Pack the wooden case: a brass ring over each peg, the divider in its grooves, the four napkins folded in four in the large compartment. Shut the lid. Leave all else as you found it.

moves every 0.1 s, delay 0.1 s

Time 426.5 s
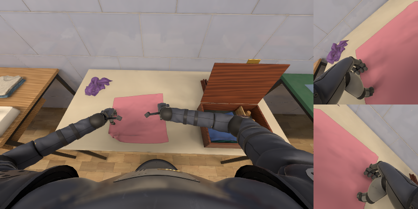C558 R506673342500600500489500599054t515511624i521581625m504581625r487581622l473583610e584606292 L427673332500600500512500401053t515487624i521420625m504418625r487419622l472418609e378597252 E500557

Rt500504500i500495500m500495500r500495500l500497500 Lt500496500i500505500m500504500r500505500l500505500
Rt500504500i500495500m500495500r500495500l500497500 Lt500496500i500504500m500504500r500505500l500505500
Rt500505500i500495500m500495500r500495500l500497500 Lt500496500i500504500m500504500r500505500l500505500
Rt500505500i500495500m500496500r500495500l500497500 Lt500496500i500504500m500504500r500505500l500505500
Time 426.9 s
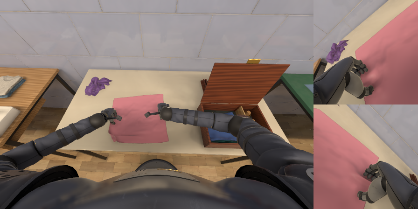C558 R506673342500600500489500599045t515515624i521575625m504574625r487574622l473579610e584606292 L427673332500600500512500401043t515483624i521425625m504425625r488426622l472425609e378597252 E500557

Rt500505500i500495500m500496500r500495500l500497500 Lt500496500i500504500m500504500r500505500l500505500
Rt500505500i500495500m500496500r500495500l500497500 Lt500496500i500504500m500504500r500505500l501505500
Rt500505500i500495500m500496500r500495500l500497500 Lt500496500i500504500m500504500r500505500l501505500
Rt500505500i500495500m500496500r500495500l500497500 Lt500496500i500504500m500504500r500505500l500505500
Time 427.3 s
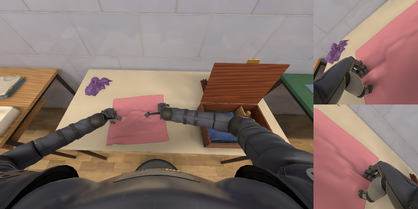C558 R506673342500600500489500599035t515519625i521569626m504569625r487568622l473575610e584606292 L427673332500600500512500401034t515479624i521430625m504430625r488433622l472431609e378597252 E500557

Rt500506500i500494500m500496500r500495500l500496500 Lt500496500i500504500m500504500r500505500l500505500
Rt500506500i500494500m500496500r500495500l500496500 Lt500495500i500504500m500504500r500505500l500505500
Rt500506500i500494500m500496500r500495500l500496500 Lt500495500i500504500m500504500r500505500l500505500
Rt500506500i500494500m500496500r500495500l500495500 Lt501495500i500504500m500504500r500505500l500505500
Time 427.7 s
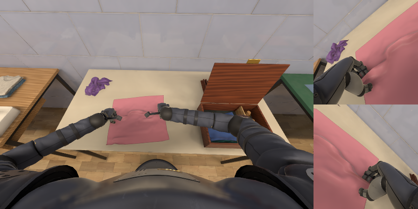C558 R506673342500600500489500599024t515524625i521563626m504564625r487561622l472571610e584606293 L427673332500600500512500401025t514475624i521434625m504434625r488439622l472438609e378597252 E500557

Rt500507500i500494500m500495501r500495500l500495500 Lt501495500i500504500m500504500r500505500l500505500
Rt500507499i500494499m500495500r500495500l500494500 Lt500495500i500504500m500504500r500505500l500505500
Rt500507500i500494500m500495500r500495500l500494500 Lt500495500i500504500m500504500r500505500l500505500
Rt500506500i500494500m500495500r500494500l500494500 Lt500494500i500504500m500504500r500505500l500505500
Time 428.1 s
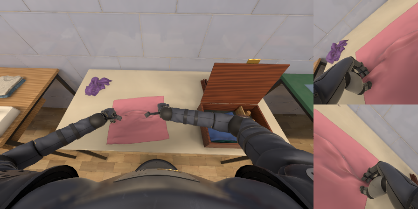C558 R506673342500600500489500599010t515531624i521555625m504558625r487555622l472564610e584606293 L427673332500600500512500401016t515470624i521439625m504439625r487445622l472444609e378597252 E500557

Rt500505500i500495500m500495500r500494500l500494500 Lt500494500i500504500m500504500r500506500l500506500
Rt500506500i500494499m500495500r501494500l500494500 Lt500494500i500505500m500504500r500505500
Rt501507500m500495500l500494500 Lt500494500i500505500m500504500
Rt501502500m500494500l501494499 Lt500493500i500506500m500504501
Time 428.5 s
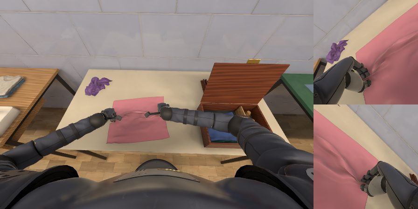C558 R506673342500600500489500599002t514535625i521551626m504553626r487549622l472557610e584606293 L427673332500600500512500401007t515465625i521443626m504444625r487451622l472450609e378597252 E500557

Rt501508498i499495499m500497499l501494499 Lt500493499i500506499m500505500
Rt502520493i498489496m500495497 Lt500496499i500507499m500506500
Rt504530487i498485493m501493495 Li500507498m500506499
Rt505532485i498483492m501492495 Lt500491498i500504499m500502499
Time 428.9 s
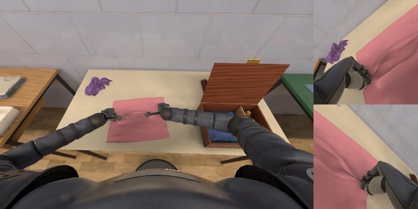C558 R506673342500600500489500599000t514537625i521550625m504550626r488547622l473549609e584605293 L427673332500600500512500401000t515464626i521447626m504449626r487453622l472451609e378597252 E500557

Lt501478493i499509496m501504497
Lt503468487i498514494m501507496
Lt503466484i498517492m501509495
hold
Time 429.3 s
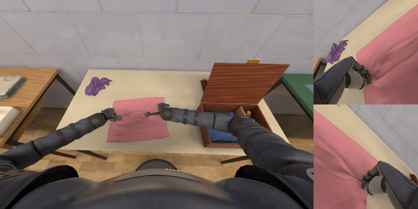C558 R506673342500600500489500599000t513539625i521550626m504551625r488547622l473549609e584606293 L427673332500600500512500401000t515461625i521447626m504448626r487453622l472451609e378597252 E500557

Lt504468485
hold
hold
R501500500 L499500500
R501496500 L500496500
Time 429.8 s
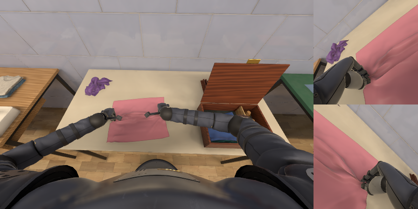C558 R506673342500600500489500599000t513539625i521550626m504551625r488547622l473549609e584605293 L427673332500600500512500401000t514460625i517446626m504448626r487453622l472451609e378597252 E500557

R501490501e503494505 L500488501
R501483501 L500481502
R501480500 L500478502
R501480500 L501479502500501500500
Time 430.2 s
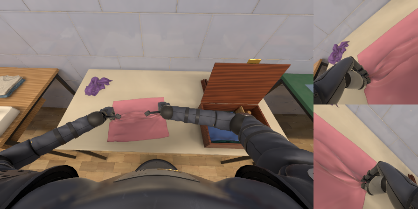C558 R507669342500600500489500599000t513539625i521550626m504551625r488547622l473549609e586603293 L427668332500600500512500401000t514460625i517446626m504448626r487453622l472451609e376595252 E500557

R501480502500501500500 L501479505
R501480504 L501478508501501500500
R502480507501501500500 L502479511501502500500
R503480509501502500500e502490507 L502479514
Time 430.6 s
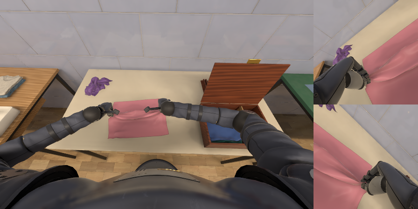C558 R507659343500600500490500599000t513539625i521550626m504551625r488547622l473549609e588600296 L428658335500600501510501401000t515460625i517446626m504448626r487453622l472451609e374591254 E500557

R503479510501502500500 L502479516501502500500
R503479511501502500500 L503479517501502500500
R503479511 L503479517501502500500
R503479512501502500500 L503479517501502500500
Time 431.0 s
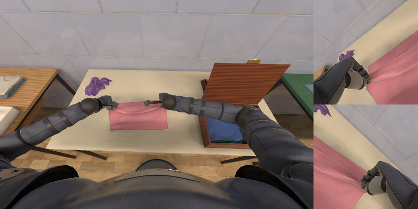C558 R508650347500600501493498600000t513539625i521550626m504551625r488547622l473549609e588596298 L429648342500600502507502400000t515460625i517446626m504448626r487453622l472451609e375589259 E500557

R503479513501502500500 L502480517501502500500e501494513
R503481513501502500500 L502481518501502500500
R503482515501502500500 L502483520502502500500
R503484516502502500500 L503486521
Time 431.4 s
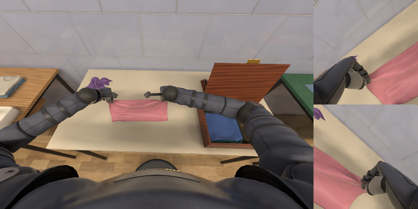C558 R510641353500600503496497600000t513539625i521550626m504551625r488547622l473549609e588592301 L430640350500600503504503400000t515460625i517446626m504448626r487453622l472451609e376588264 E500557

R503486518e498489508 L503488523502501500500
R503488520502501500500 L503489524502502500500
R503489521502501500500 L503490524502502500500
R503490521502502500500 L502490525502501500500
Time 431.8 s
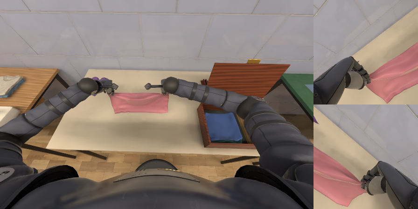C558 R511635362500600506498494600000t513539625i521550626m504551625r488547622l473549609e587588304 L431635360500600506502506400000t515460625i517446626m504448626r487453622l472451609e380589271 E500557

R503490522502502500500 L503490525502501500500
R503489521502501500500 L503490524502501500500
R503489521502501500500 L502490523502501500500
R503490520502501500500 L502490522502501500500
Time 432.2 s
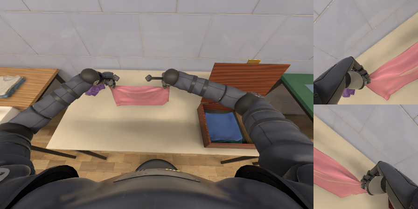C558 R512631370500600508500492600000t513539625i521550626m504551625r488547622l473549609e586587306 L432631370500600508500508400000t515460625i517446626m504448626r487453622l472451609e383589277 E500557

R502493514502501500500 L502493517502501500500
R501495509 L502496511
L501497505
R500499501 L500499501
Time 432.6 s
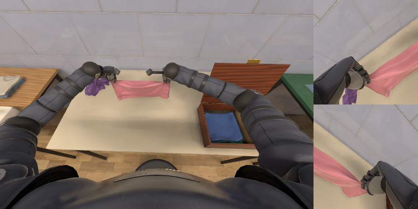C558 R513628377500599510501490599000t513539625i521550626m504551625r488547622l473549609e584585308 L433628378501599510499510401000t515460625i517446626m504448626r487453622l472451609e387589282 E500557

hold
hold
hold
hold
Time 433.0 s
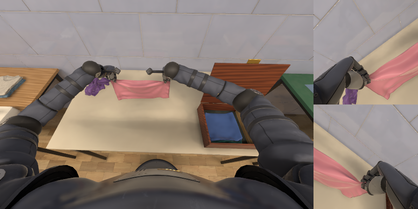C558 R513628377500599510501490599000t513539625i521550626m504551625r488547622l473549609e584585308 L433628378501599510499510401000t515460625i517446626m504448626r487453622l472451609e387589282 E500557

hold
hold
hold
hold
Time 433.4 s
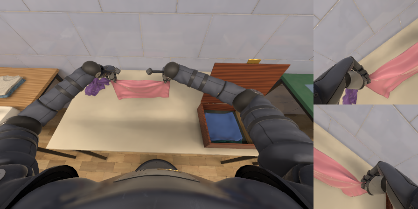C558 R513628377500599510501490599000t513539625i521550626m504551625r488547622l473549609e584585308 L433628378500599510499510401000t515460625i517446626m504448626r487453622l472451609e387589282 E500557

hold
hold
hold
hold
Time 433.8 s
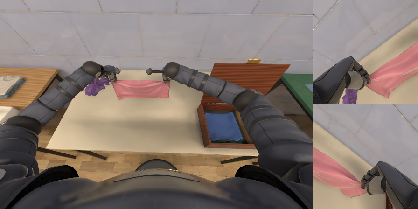C558 R513628377500599510501490599000t513539625i521550626m504551625r488547622l473549609e584585308 L433628378500599510499510401000t515460625i517446626m504448626r487453622l472451609e387589282 E500557

hold
hold
hold
hold
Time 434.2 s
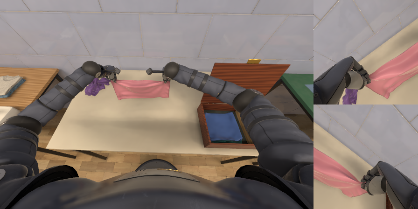C558 R513628377500599510501490599000t513539625i521550626m504551625r488547622l473549609e584585308 L433628378500599510499510401000t515460625i517446626m504448626r487453622l472451609e387589282 E500557

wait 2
R500503497 L500503498
R500507494 L500507495
R500512490e504504496 L500512489
R500515486e505506495 L499515485501500500500
R500517481501501500500e506509492 L500517482502500500500
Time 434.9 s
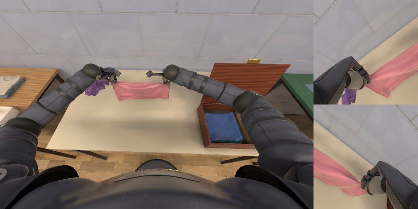C558 R513631375500599510501490599000t513539625i521550626m504551625r488547622l473549609e584586307 L433631376500599510499510401000t515460625i517446626m504448626r487453622l472451609e386590280 E500557

R500517478502501500500 L500517479502500500500
R500516477503500500500 L499516476502500500500
R500516475503499500500 L500516475503500500500
R499517474504500500500 L500516475504500500500
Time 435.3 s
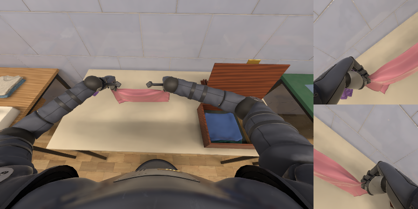C558 R513639365500599514501486599000t513539625i521550626m504551625r488547622l473549609e588592301 L432639366500599514499514401000t515460625i517446626m504448626r487453622l472451609e382593269 E500557

R500518475504500500500 L500518474504500500500e490501478
R499519475505500500500 L499519475505500500500
R499520475506500500500e503513488 L499520475506500500500
R500521475506500499500 L500520475506500500500
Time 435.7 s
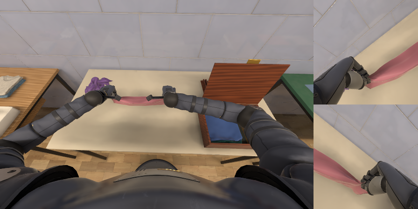C558 R513646355500598520501480598000t513539625i521550626m504551625r488547622l473549609e590597297 L432646356500598520499520402000t515460625i517446626m504448626r487453622l472451609e379594262 E500557

R500521475506500499500 L500521475506500500500
R500521474507500500500 L499521475507500500500
R500520474508500500500 L499520474508500500500
R499519474508500500500e499514484 L500519473508500500500
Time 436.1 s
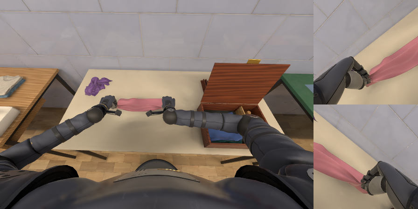C558 R513656343500595531501469595000t513539625i521550626m504551625r488547622l473549609e591606288 L432656344500595531499531405000t515460625i517446626m504448625r487453622l472451609e378598247 E500557

R499519473508500500500e498514485 L500519473508500500500
R499519473509500500500e497514484 L499519474509500500500
R500518473509500500500e496514484 L499518474509500500500
R500516475508500500500 L500516474508500500500
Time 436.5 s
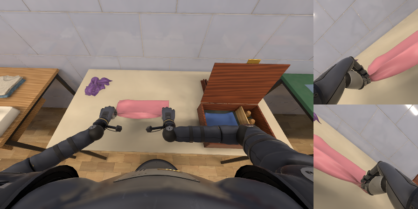C558 R512664332500590543501457590000t513539625i521550626m504551625r488547622l473549609e590612281 L432664333501590543499543410000t515460625i517446626m504448625r487453622l472451609e381603232 E500557

R500514476507500499500 L500513476508500500500
R499510481506500499500 L499510482506500500500
R499506488504500500500 L500506488504500500500
R500503495 L500503495
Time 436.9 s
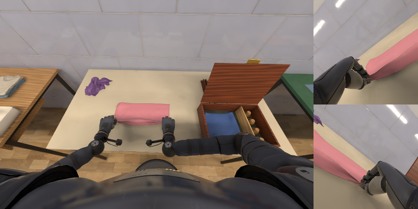C558 R512669324501586552501448586000t513539625i521550626m504551625r488547622l473549609e589615277 L432669324501586551499551414000t515460625i517446626m504449625r487453622l472451609e384605224 E500557

L500501499501500500500
hold
L500500500
hold
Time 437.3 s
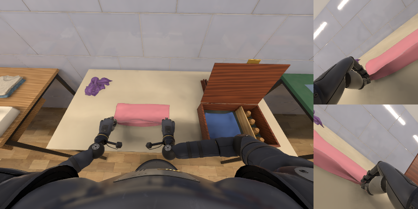C558 R512669322501585553501447585000t513539625i521550626m504551625r488547622l473549609e589616276 L432670323501585553499553415000t515460625i517446626m504449625r487453622l472451609e385605222 E500557

Rt505530486
Rt504523490i499488494m501495497r499502500l499502501 Lt503476490i503514494m500506497r500498500l500498500
Rt502510497i500497498m500500499r499506500l499506501 Lt501490496i503506498m500500499r500494500l500494500
Rt502501500i500505500m500504500r500508500l500506500 Lt500500499i503499499m500497500r500492500l500492500
Rt501499500m500504500r500507500l501506500 Lt499501499i501498499m500497500l500495500
Ri499504500m500503500 Lt499501499l500496500
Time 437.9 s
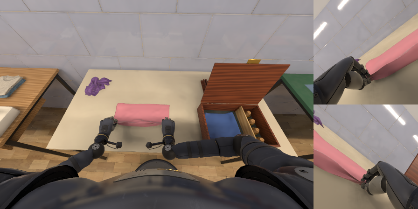C558 R512669322501585553501447585000t514540624i521554626m504554625r487553622l472555609e589616276 L432669323501585553499553415001t516461625i521445626m504446626r487446622l472445609e385605222 E500557

Rt501496500i500504500m500504500r500504500l500505500 Lt499504500i500496500m500496500r500496500l500495500
R500500499 Lt500503500i500497500m500497500
R500499499t500498500 L500499499t500502500
Rr500501500
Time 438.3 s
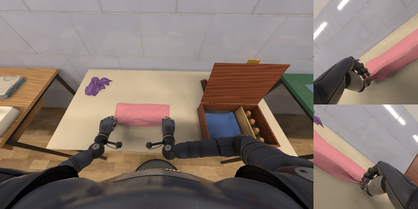C558 R512669322501585553501447585006t515536624i521558625m504558625r487557622l473560609e589616276 L432669323501585553499553415007t515464624i521442625m504442626r487442622l472440609e385605222 E500557

Rt500497500i500503500m500503500r500503500l500503500 Lt500503500i500497500m500497500r500497500l501497500
Rr500503500
Ll500498500
R500500499
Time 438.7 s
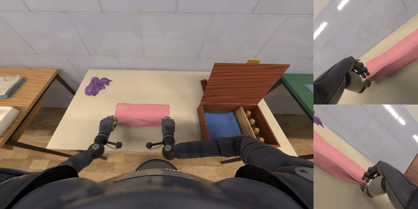C558 R512669322501585553501447585011t515534624i521560625m504560625r487560622l472562609e589616275 L432669323501585553499553415012t515466624i521440625m504440626r487439622l473437609e385605221 E500557

Rt500497500i500503500m500503500r500503500l500503500 Lt500503500i500497500m500497500r500497500l500497500
R500499499r500503500 L500499499
hold
hold
